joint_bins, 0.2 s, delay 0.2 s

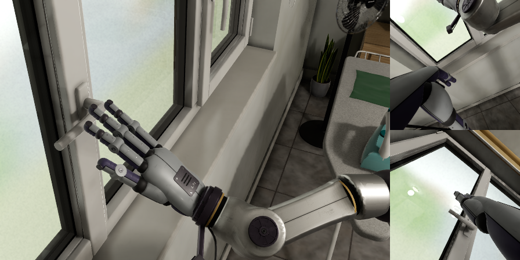R joints -30 45 66 -140 51 119, 740 12 1329, 93 -13 -34, 34 -5 94, 34, tips 62 114 82, 33 158 106, 5 170 111, -22 162 105. L joints -36 -7 106 -40 64 42, 394 212 1186, 0 0 -100, -100 0 0, 106, tips 17 12 136, 28 -115 137, 6 -116 138, -18 -116 134. Camera 510 476 1806, 16 -79 -60, -97 -23 4

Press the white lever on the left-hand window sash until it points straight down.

136 140 109 123 116 126 81 128 128 128 128 128 128 128 128 128 128 128 128 128 128 128 128 128 128 255 128 128 128 128 128 128 128 128 128 128 128 128
